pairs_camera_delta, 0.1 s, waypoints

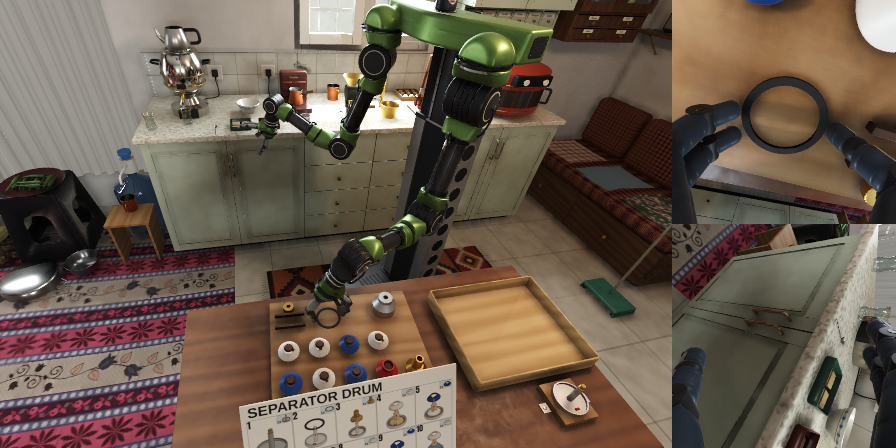R -402 -400 1630, -78 28 57, -54 -76 -37, 126, tips 0 -75 146, 12 74 147, -12 74 147. L -23 273 1041, -4 76 65, -93 21 -30, 68, tips 0 43 143, 12 -42 144, -12 -42 144. Base. Camera 902, 6 -77 -64

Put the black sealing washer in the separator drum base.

R: position x=+0 y=+0 z=+0 rotation rx=+0.0 ry=-0.1 rz=+0.0 index index_x=+0 index_y=+0 index_z=+0 middle middle_x=+0 middle_y=+0 middle_z=+0 | L: position x=+0 y=+8 z=+7 rotation rx=-0.7 ry=-0.1 rz=+0.0 grip=+1 thumb thumb_x=+0 thumb_y=+0 thumb_z=+0 index index_x=+0 index_y=+0 index_z=+1 middle middle_x=+0 middle_y=+0 middle_z=+1 | base forward=+0 left=+0 turn_left=+0.0
